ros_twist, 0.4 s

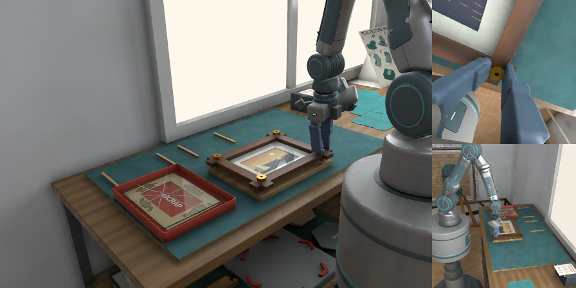R 385 -59 70, 2 -6 -100, 35 -93 6, 23. Base. Camera -416 672 557, 83 -39 -40, -45 -89 -6

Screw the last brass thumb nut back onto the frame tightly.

twist: {linear: {x: -0.001, y: -0.001, z: 0.002}, angular: {x: 0.00, y: 0.00, z: -0.01}}
gripper: {position: 0.034}
cmd_vel: {linear: {x: 0.000, y: 0.000}, angular: {z: 0.000}}
